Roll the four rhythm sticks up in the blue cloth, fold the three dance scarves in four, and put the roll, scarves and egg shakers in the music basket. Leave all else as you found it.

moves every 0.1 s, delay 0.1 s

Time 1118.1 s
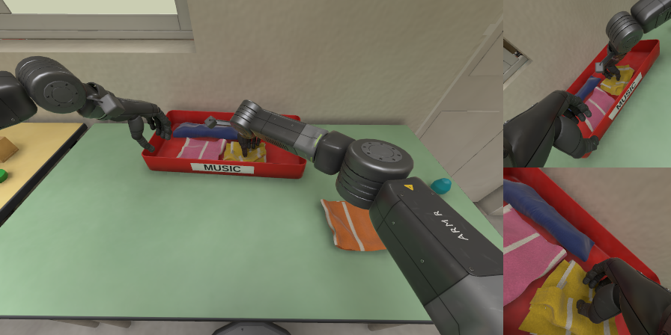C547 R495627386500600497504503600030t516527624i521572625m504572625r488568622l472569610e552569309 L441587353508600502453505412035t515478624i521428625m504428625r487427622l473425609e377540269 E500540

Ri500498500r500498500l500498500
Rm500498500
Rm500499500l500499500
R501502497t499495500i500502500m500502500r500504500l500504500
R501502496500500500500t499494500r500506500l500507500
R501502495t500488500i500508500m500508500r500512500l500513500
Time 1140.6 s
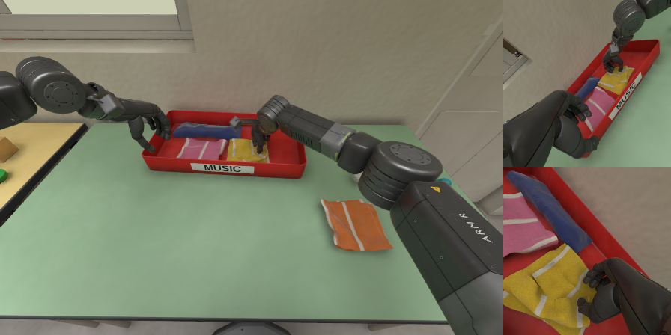C547 R507626389500600495479505598031t516529623i521575625m504575625r487574621l473576609e564570308 L441588353508600502453505412035t515478624i521428625m504428625r487427622l473425609e377540269 E500540

R503504494501500500500t499489502i501502501m500502501r500504500l500503500
R502504494t500489500i501507500m500507500r500507500l500506500
R502504495501500500500t500496500i501502500m500503500r500502500l500502500
R502504495t500491500i500508500m500509500r500507500l500507500
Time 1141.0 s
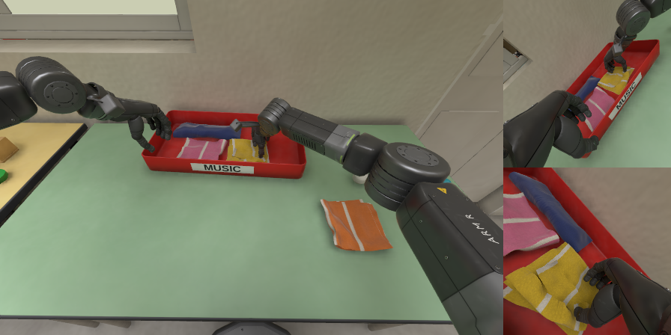C547 R507627388500600498479502598053t515513624i521582625m504581625r487582621l472584609e567571308 L441587353508600502453505412035t515478624i521428625m504428625r487427622l473425609e377540269 E500540

R502503495500500500500t500491500i500508500m500509500
Rt500491500i500508500
Rt500494499m501506500
hold
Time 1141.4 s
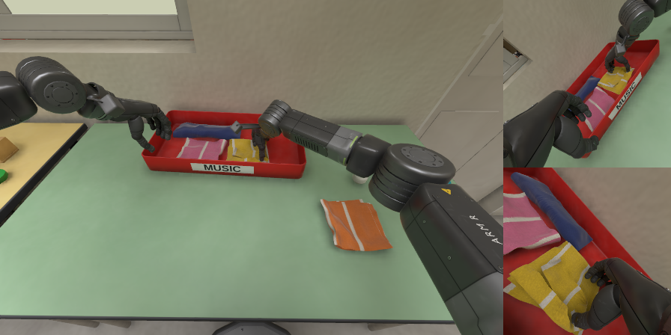C547 R507627387500600498479502598067t515505624i521588625m504588625r487586621l472589609e568571308 L441587353508600502453505412035t515478624i521428625m504428625r487427622l473425609e377540269 E500540

Rt500502500i500499500m500501501r500497500l500497500
Rt500510500i500495500m500498500r500496500l500496500
Rt501516500i500492500m500496500
Rt501516500i500491500m500495500r500497500l500498500
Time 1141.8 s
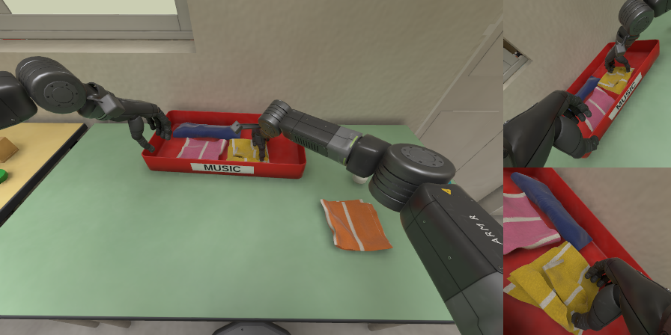C547 R507627387500600498479502598060t515512624i521586625m504587625r487583621l472585609e568571308 L441587353508600502453505412035t515478624i521428625m504428625r487427622l473425609e377540269 E500540

Rt500510500m500495500r500496500l500496500
Rt500504500i500494500m500495500r500494500l500494500
Ri500495500m500495500r500493500l500493500
Rt500499500r500494500l500495500
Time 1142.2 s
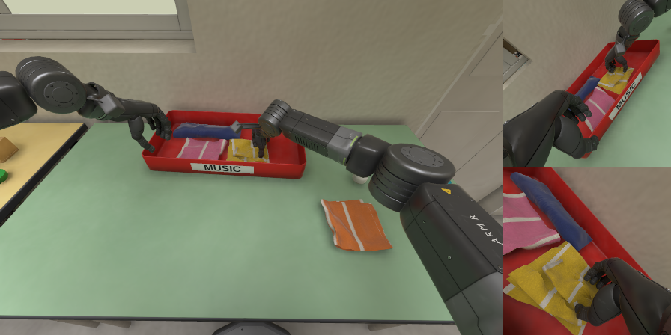C547 R507627387500600498479502598046t516520624i521581625m504582625r487579622l472580609e568571308 L441587353508600502453505412035t515478624i521428625m504428625r487427622l473425609e377540269 E500540

Rm500497500r500496500l500496500
Rt500498500m500498500r500497500
hold
R502503497500500500500t499496500i500499500m500501501r500502500l500503501
R502503496r500504500l500504500
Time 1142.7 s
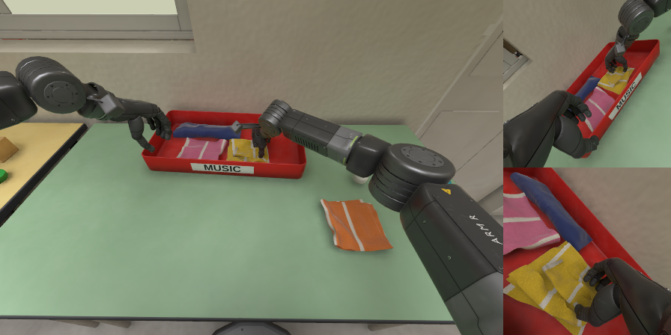C547 R507627387500600498479502598045t516519624i521579625m504578625r487573622l472575609e568571308 L441587353508600502453505412035t515478624i521428625m504428625r487427622l473425609e377540269 E500540

R502503495501500500500t500490500i500506500m500507500r500512500l500510500
R502503495t500496500i500501500m500501500r500506500l501506500
R502503495t500491500i500506500m500506500r500509500l500508500
R502503496t500495500i500502500m499502500r500502500l500502500
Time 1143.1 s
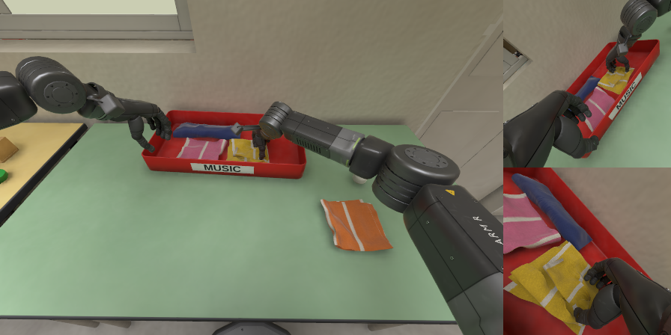C547 R508627386499600500479500598054t515513624i521582625m504582625r487582622l472584609e570571307 L441587353508600502453505412035t515478624i521428625m504428625r487427622l473425609e377540269 E500540

R502503496501500500500t500489500i500508500m499508500r500507500l501503500
R502503496t500484500i500514500m499514500r500510500l500509497
Rt500481499i500517499m500517500r500511500l500510497
Rt500483498i500507499m500514499
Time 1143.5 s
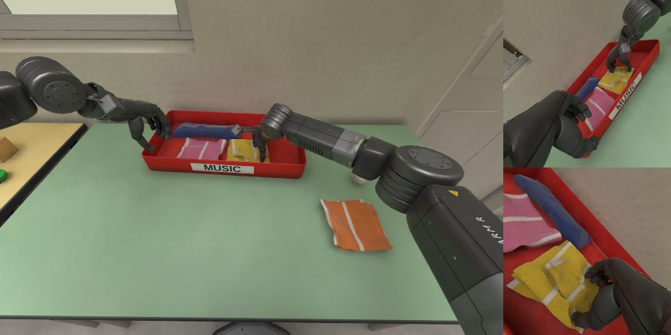C547 R508627385499600501479499598070t515505624i521590626m503590625r487589622l473590609e572572307 L441587353508600502453505412035t515478624i521428625m504428625r487427622l473425609e377540269 E500540

Rt500490498i500499500m500511499r500504500
R501502499t500497500i500498501m500505500r500501500
Rt500511502i500497501m501496501r500497500l500497501
Rt500518503i500495501m501493501r500496500
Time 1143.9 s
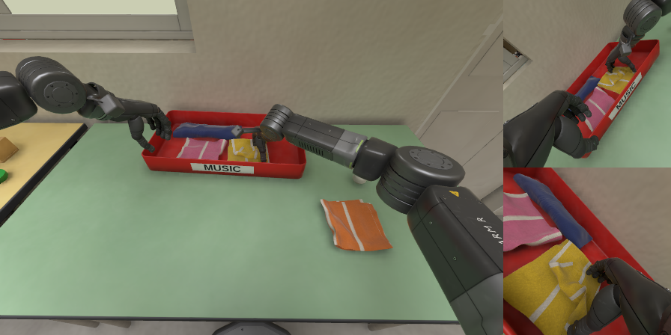C547 R508627385499600501479499598095t515489623i521597625m503600624r487596622l472596606e572572307 L441587353508600502453505412035t515478624i521428625m504428625r487427622l473425609e377540269 E500540

R501502498t500504501i500501500m501499501r500502500l500501499
R502503497t500504501i500498500m500498500r500499500l500499501
R502503496t500501500i499500500r500500499
R502503496t501500500i500501500m499500500r500501500l501499501
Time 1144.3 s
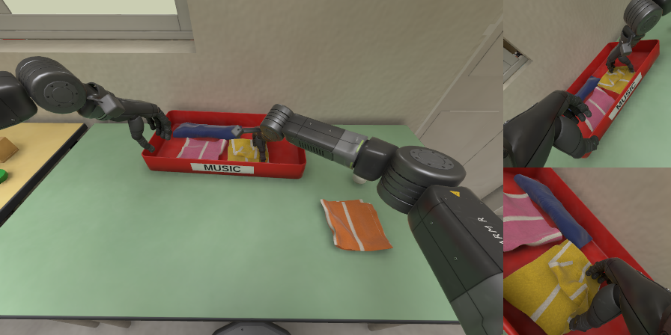C547 R508627384499600501479499598083t515498625i521595626m504597625r487594622l472595607e573572307 L441587353508600502453505412035t515478624i521428625m504428625r487427622l473425609e377540269 E500540

R502503496t500493498i500507499m500505500r500509500l500508497
R502502495501500500500t500492499m500501500r500507500l500506497
R502502495t500490498i500506499m500506500r500508500l499508496
R502502496t500493499i500505499m500508500r500508500l499506497
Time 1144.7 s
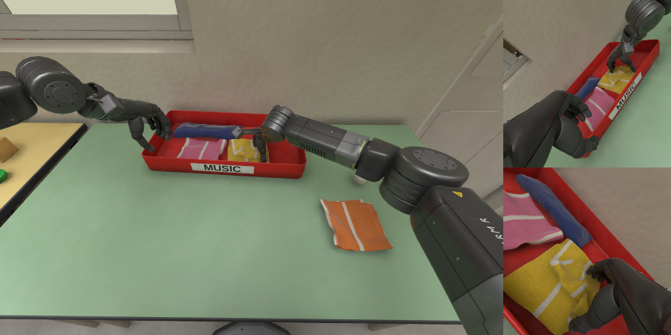C547 R508627383499600501479499598091t515494624i521600625m504600625r487599622l473598606e574572307 L441587353508600502453505412035t515478624i521428625m504428625r487427622l473425609e377540269 E500540

R501502497m500508500
Rm500507500r500505499l500504498
hold
Rt500501500
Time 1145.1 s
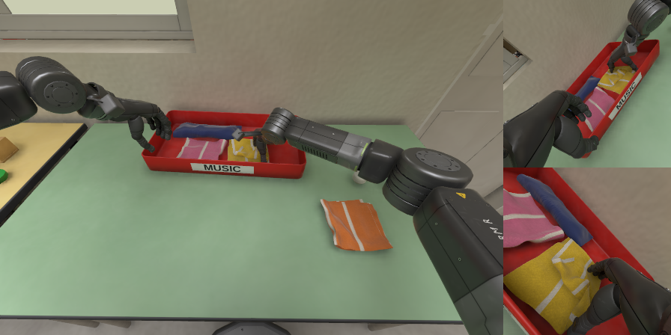C547 R508627382499600502479498598096t515487623i521605624m504608625r487606622l472604603e575572306 L441587353508600502453505412035t515478624i521428625m504428625r487427622l473425609e377540269 E500540

Rm501501500
Rm501500500
Rm501499500
R500500499500500500500
R500498499m500498500
R500497499
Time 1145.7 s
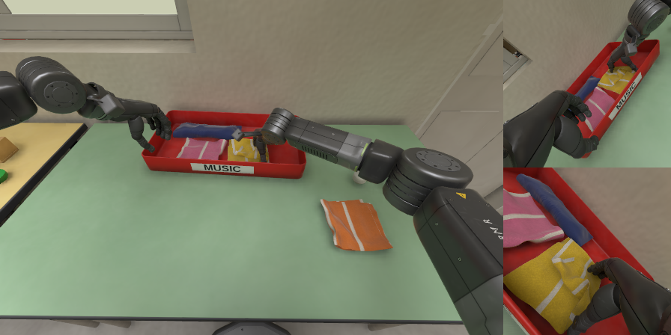C547 R508627382499600502479498598096t515488623i521605624m504608625r487607621l472604602e575572306 L441587353508600502453505412035t515478624i521428625m504428625r487427622l473425609e377540269 E500540

R501495500m500498500
R501494500t500501501i500499500m500497500r500498500l500499501
R500493499499501500500
R499492499499502500500t500504501i500496501m500495500r500494501l500497502
